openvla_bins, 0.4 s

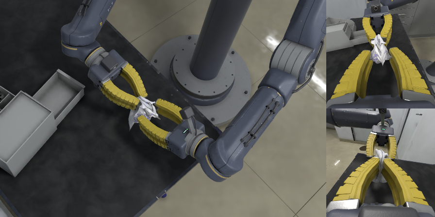R -60 -15 1116, 70 71 -4, -66 63 -41, 3. L -34 15 1121, -73 -46 52, 67 -62 40, 47. Camera 1115, 12 -44 -89

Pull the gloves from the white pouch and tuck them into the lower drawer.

128 128 128 128 128 128 0 128 128 128 128 128 128 1
